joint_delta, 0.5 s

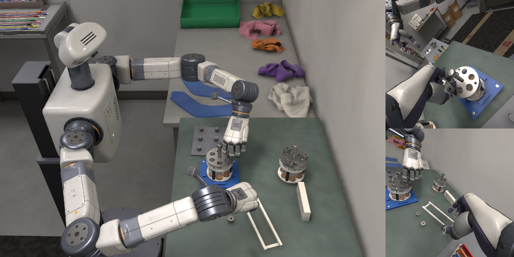R joints 81 74 -63 87 116 -69 -19, 559 -375 183, 0 31 -95, 82 55 18, 23, tips 15 20 124, 15 73 125, 7 44 74, -10 40 66, -22 39 59. L joints 88 8 -76 67 111 -77 -51, 549 -94 113, 0 0 -100, 31 95 0, 0, tips 4 -37 124, 27 -56 125, 7 -44 72, -10 -41 64, -21 -40 57. Torso joints 614. Camera 495 -1082 1069, -6 76 -65, 100 4 -4

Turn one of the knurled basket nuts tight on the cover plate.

R500500500500500500500501t500500500i500500501m500500500r500501500l500500500 L500500500500500500499513t510510500i490489500m500500500r500500500l499500499
